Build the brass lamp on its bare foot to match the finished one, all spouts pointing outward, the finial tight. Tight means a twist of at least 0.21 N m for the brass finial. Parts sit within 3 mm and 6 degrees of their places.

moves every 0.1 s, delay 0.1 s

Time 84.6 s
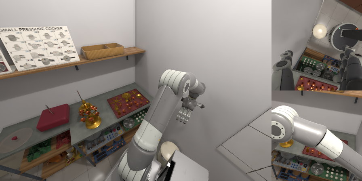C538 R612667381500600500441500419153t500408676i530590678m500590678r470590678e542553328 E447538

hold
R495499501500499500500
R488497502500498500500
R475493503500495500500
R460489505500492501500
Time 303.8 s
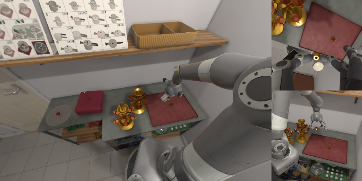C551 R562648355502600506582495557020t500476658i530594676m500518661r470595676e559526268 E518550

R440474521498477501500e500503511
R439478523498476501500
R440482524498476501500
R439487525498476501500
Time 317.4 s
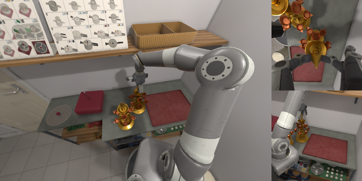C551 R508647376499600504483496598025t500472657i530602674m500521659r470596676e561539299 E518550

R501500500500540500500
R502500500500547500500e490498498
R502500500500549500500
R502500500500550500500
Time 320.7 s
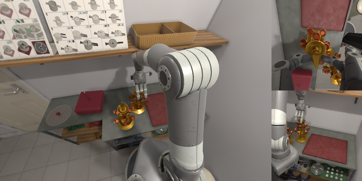C551 R509647375501600497540496408030t500471658i530601675m500524660r470595677e532536291 E518550

R500500500500447500500i500505497m500502500r500505497
R500500500500447500500
R500500501500447500500r500505498
R501499501500447500500
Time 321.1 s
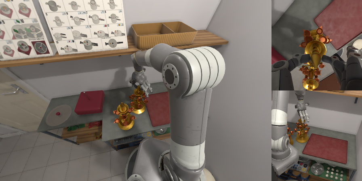C551 R509648375503600499594496466033t500469657i530605672m500525660r470599674e536535292 E518550

R500499500500448501500
R500500500500450501500
R500500501500450500500t500501500i500504498r500504498
R500500501500450500500t500502500i500509494r500511493
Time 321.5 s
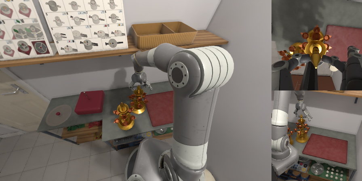C551 R509648376503600501590497543034t500469658i530606671m500526660r470601674e539535292 E518550

R500500500500450500500
R500500500500450500500t500502500i500508494r500509494
R500500500500450500500i500505496r500505496
R500500500500450501500r500503498
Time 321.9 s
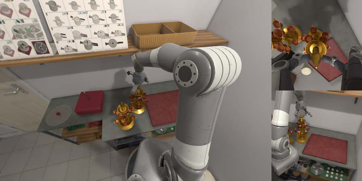C551 R509648376501600503534496594032t500470658i530614666m500526660r470612667e544534292 E518550

R500500500500450501500t500501500
R500500500500450500500
R499500500500449500500
R499500500500450500500
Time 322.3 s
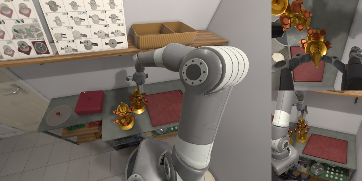C551 R509648376498600503458496591031t500471658i530613667m500526660r470614665e548535293 E518550

R500500500500450500500e514504506
R500500500500450500500
R500500500500450500500
R500499499500450500500
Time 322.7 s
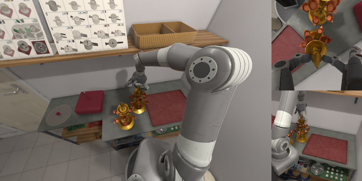C551 R508647376496600501407496535031t500471658i530613667m500526660r470614665e554537296 E518550

R500500499500450500500i500506496r500504497
R500500499500450500500r500505496
R500500499500450500500i500506495r500504497
R501500499500451500500i500505496r500503497
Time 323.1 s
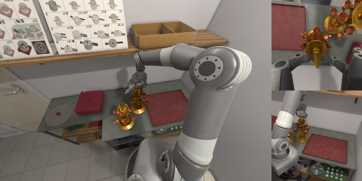C551 R508647375496600498409496460031t500471658i530617663m500526660r470618663e558539299 E518550

R501500500500457500500
R500500500500466500500r500502498
R500500500500480500500i500501499r500503498
hold
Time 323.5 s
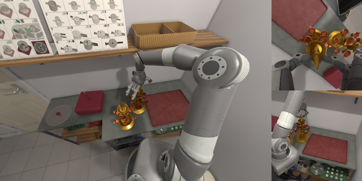C551 R509647375498600497447496415031t500471658i530622660m500526660r470620660e561541301 E518550

hold
R500500500500502500500t500503500i500504496m500497500r500502498
R500500500500505500500t500505500m500495500
R500500500500509500500t500500501m500499500r500502498
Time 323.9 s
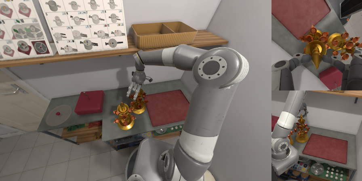C551 R509647375498600497448496415030t500472658i530621661m500525660r470623658e561541301 E518550

R500500500500514500500t500502499i500503497m500496498r500500501
R500500500500524500500t500505497i500499501m500491495r500493505
R500500500500534500500t500507496i500495504m500487494
R500500500500543500500i500493505r500490508
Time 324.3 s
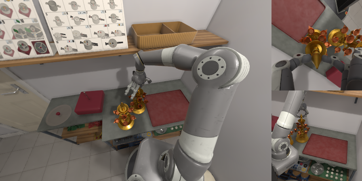C551 R509647375497600497425496434027t500474657i530619662m500524659r470619662e559539300 E518550

R500499501500548500500t500507497i500492506m500488495r500494504
R500499501500550500500i500492505r500497502
R500499501500551500500i500492505r500499501
R501499501500551500500t500507497i500493504
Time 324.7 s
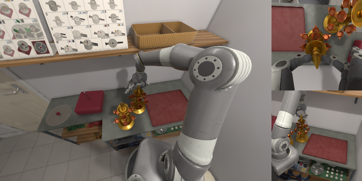C551 R508648375496600500400496502026t500474657i530609669m500523659r470606671e554537297 E518550

R501499501500550500500i500492504
R501499501500550500500
R501499502500549500500i500493503
R502499501500548500500i500493503r500499500
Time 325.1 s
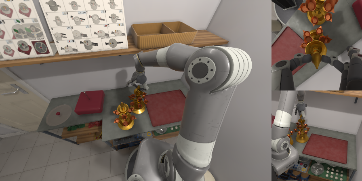C551 R508648376497600503430496571026t500474657i530601673m500523659r470608670e549535294 E518550

R502499501500548500500
R502499501500549500500
R502499501500550500500r500495503
R502499501500550500500r500493504
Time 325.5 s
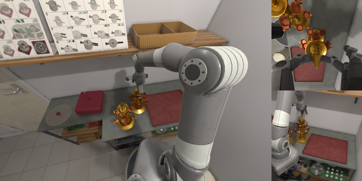C551 R509647376500600504498496600026t500474657i530595676m500523659r470607670e544534292 E518550

R503499501500550500500
R503499500500551500500e495500500
R503499500500551500500r500497501
R503499500500550501500
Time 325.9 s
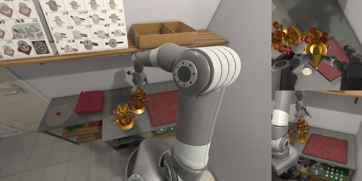C551 R509648376502600503569496573026t500473658i530595676m500522659r470600674e541535292 E518550

R502499499500550500500
R502499499500551500500r500497501
R502499499500552500500
R502499499500553500500
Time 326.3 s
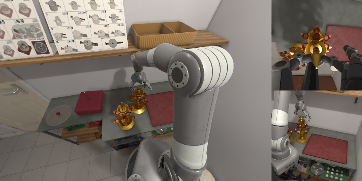C551 R509648375503600500600497503026t500473658i530595676m500522659r470597675e537535292 E518550

R501499499499553500500
R501499499500553500500
R501499499500553500500
R501499499500552500500
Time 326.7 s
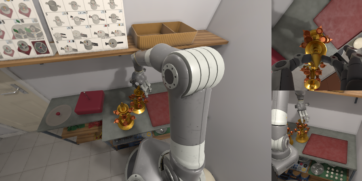C551 R509648375502600498571497429026t500473658i530595676m500522659r470596676e533536291 E518550

R501499499500545500500
R501499499500535500500
R501499500500520500500
hold
